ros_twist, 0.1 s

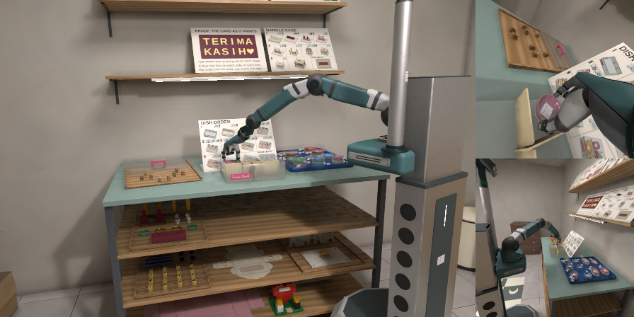R 722 390 79, 3 6 -100, 89 46 5, 39, tips 15 9 125, 15 84 126, 6 44 65. Base. Camera -766 1223 466, 84 -49 -22, -51 -86 -3

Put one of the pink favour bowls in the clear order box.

twist: {linear: {x: 0.003, y: -0.001, z: -0.087}, angular: {x: 0.00, y: 0.00, z: 0.00}}
gripper: {position: 0.025}
thumb: {thumb_x: 0.000, thumb_y: 0.000, thumb_z: 0.000}
index: {index_x: 0.000, index_y: 0.000, index_z: 0.000}
middle: {middle_x: 0.000, middle_y: 0.000, middle_z: 0.000}
cmd_vel: {linear: {x: 0.000, y: 0.000}, angular: {z: 0.00}}
